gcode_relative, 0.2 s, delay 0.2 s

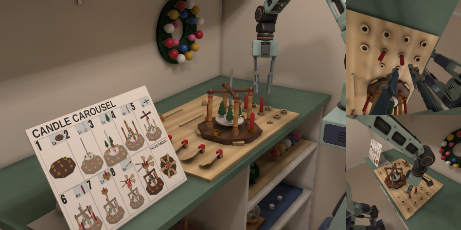R 448 -197 123, -12 22 -97, -87 -50 0, 32. Base. Camera -272 1395 649, 55 -76 -35, -81 -59 0

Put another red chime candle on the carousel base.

G4 P0
